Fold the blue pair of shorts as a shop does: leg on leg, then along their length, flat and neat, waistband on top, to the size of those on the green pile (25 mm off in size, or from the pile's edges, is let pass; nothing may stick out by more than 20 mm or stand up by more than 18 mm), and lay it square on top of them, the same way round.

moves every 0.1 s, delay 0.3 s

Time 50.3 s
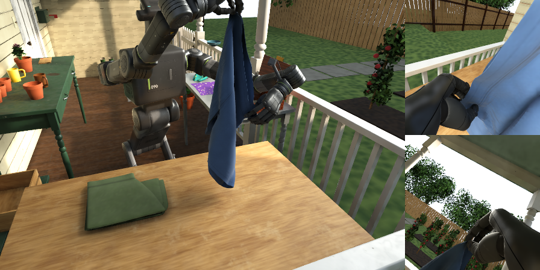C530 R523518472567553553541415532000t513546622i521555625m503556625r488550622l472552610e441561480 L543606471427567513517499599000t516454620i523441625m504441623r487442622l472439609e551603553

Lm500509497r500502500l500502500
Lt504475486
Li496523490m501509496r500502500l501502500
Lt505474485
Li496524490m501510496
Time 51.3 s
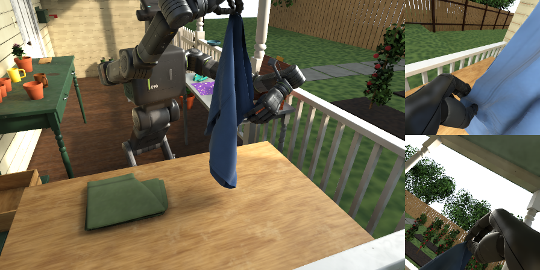C530 R523518472567553553541415532000t513546622i521555625m503555625r488550622l472552610e441561480 L543606471427567513517499599000t516452620i524441626m504442625r487447622l473445609e551603553

Lt506472484m501510495r500501500l500501500
hold
Li499526488
Li499527488m502511495
hold
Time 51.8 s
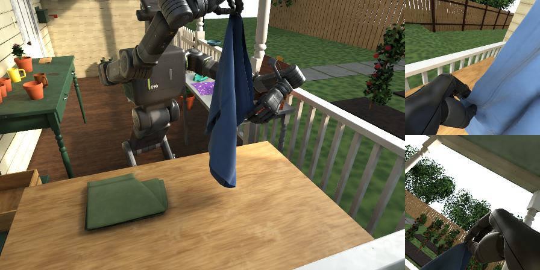C530 R523518472567553553541415532000t513546622i521555625m503555625r488550622l472552610e441561480 L543606471427567513517499599000t513452621i520440627m503443625r487449622l472447609e551603553

hold
Lt505472483
Lr500501500
hold
hold
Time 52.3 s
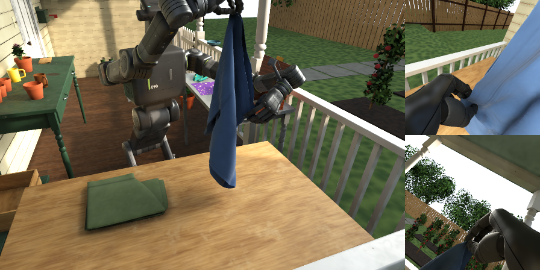C530 R523518472567553553541415532000t513546622i521555625m503555625r488550622l472552610e441561480 L543606471427567513517499599000t515452621i523441627m505442625r487450622l473447609e551603553

hold
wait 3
R494499500 L501497503499499499500
R490499498499500501500 L504495506498498498500
R484500495499501501500 L509491510497496496500
R481499494 L512488513496495494500
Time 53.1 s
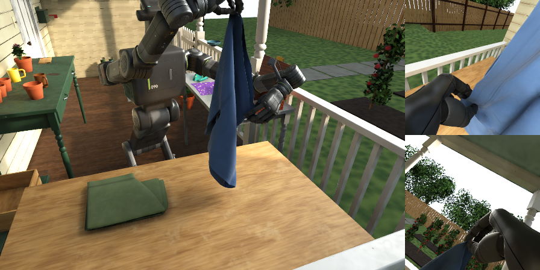C530 R522518472567553553541415533000t513546622i521555625m503555625r488550622l472552610e441561480 L543606471427567512516500599000t515452621i523441627m505442625r487450622l473447609e551603553

R478501492499501501500 L514486515495494493500
R478502492 L514485515495494494500
R478504492499501501500 L514484515495494494500
R479505492 L514483515495494493500
R480505492499501501500 L513481514495493493500
